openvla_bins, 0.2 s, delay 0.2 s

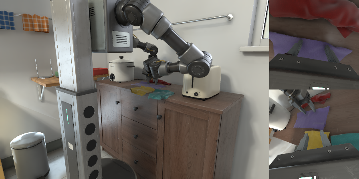R 117 -77 1160, 9 37 92, 88 41 -25, 40. L 153 -56 1398, 0 97 22, 70 16 -70, 76. Base. Camera 1080, -1 -97 -23

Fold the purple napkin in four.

128 128 128 128 128 128 92 128 130 128 128 128 128 177 128 128 128
